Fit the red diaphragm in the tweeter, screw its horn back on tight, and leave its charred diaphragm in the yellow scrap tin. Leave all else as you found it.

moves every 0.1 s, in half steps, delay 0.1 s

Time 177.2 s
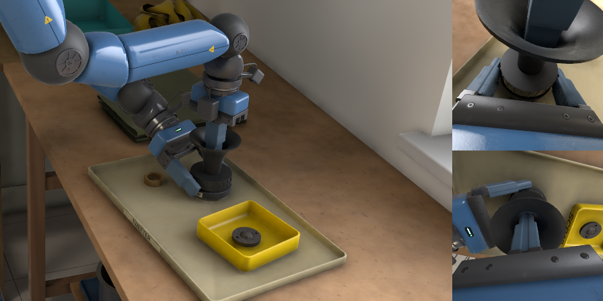C528 R513665550500600500583500445000e450602500 L515680549570546445438500421081e413601577

R500488498500474500500
R500488498500462500500
R500492500500442500500
R500496502500422500500
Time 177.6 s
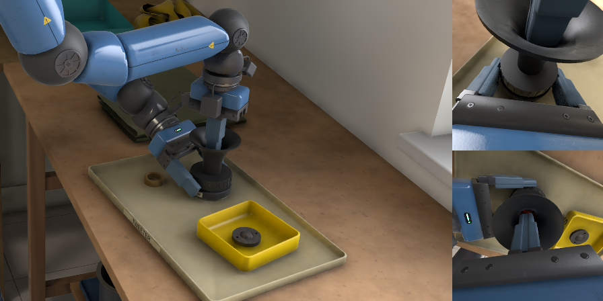C528 R513662549500600500594500467000e450602500 L515680549570545445438500421081e413601577

R500498500500406500500
R502500500500396500500
R502500500500392500500
R500500500500392500500
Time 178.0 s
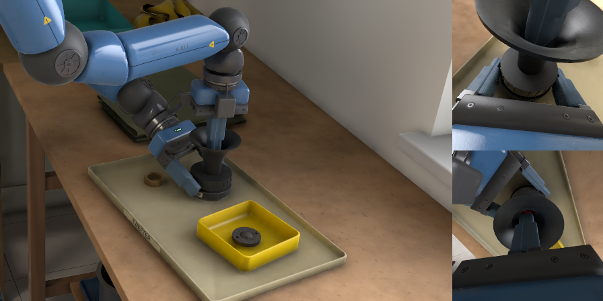C528 R513662549500600500592500539000e450602500 L515680549570545445438500421081e413601577

R500500500500392500500
R500500500500392500500
R500500500500392500500
R500500500498392500500
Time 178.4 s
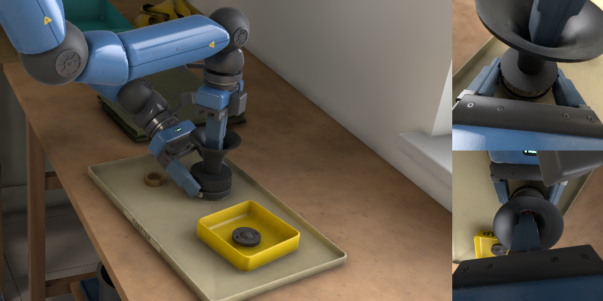C528 R513662549500600500533500594000e450602500 L515680549570545445438500421081e413601577

R500500500498392500500
R500500500500392500500
R500500498500392500500
R500500498500392500500
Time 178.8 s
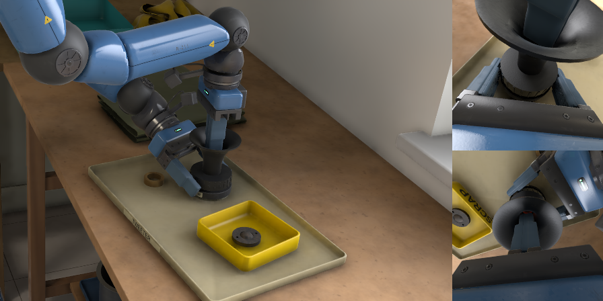C528 R513662549500600500453500588000e450602500 L515680549570545445438500421081e413601577

R500500500500392500500
R500500500500392500500
R500498500500392500500
R500498500500392500500
